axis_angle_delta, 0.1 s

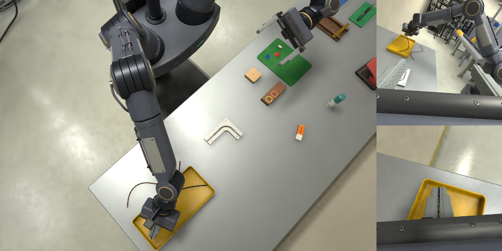R 603 -570 909, 26 -65 -71, -93 -38 0, 2. L 458 83 1114, -10 -99 -7, -93 6 37, 110. Camera 621 -423 1814, -22 20 -96, 69 72 -1

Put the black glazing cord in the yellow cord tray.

right position: -0.3 0.2 -2.4; rotation: -0.02 0.11 -0.99 1.2; gripper: 0.0
left position: 0.0 0.0 0.0; rotation: -0.44 -0.86 -0.27 0.1
